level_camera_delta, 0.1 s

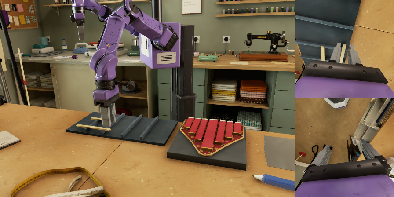R -363 94 1403, 0 100 0, 23 0 -97, 94. L -149 350 823, 0 100 0, -34 0 -94, 26. Camera 408, -1 31 95, 100 3 0

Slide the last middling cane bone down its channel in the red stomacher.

R500500500 L500504500500500500500
